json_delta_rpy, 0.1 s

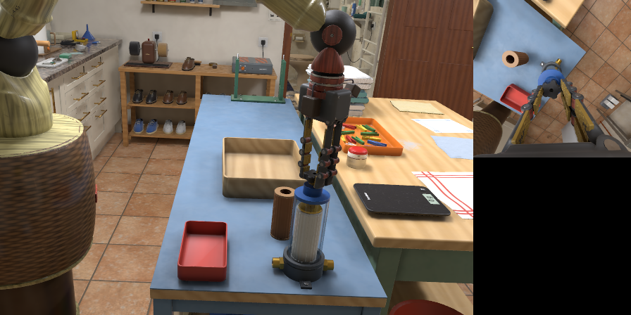R 645 -366 245, 0 0 -100, 38 -93 0, 40. Base. Camera 241 -1096 597, 28 88 -37, 96 -28 5

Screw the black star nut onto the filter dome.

{"arm": {"position": {"x": -0.5, "y": 0.3, "z": 0.0}, "rotation": {"roll": -0.1, "pitch": 0.0, "yaw": -10.7}, "grip": 0.23}}
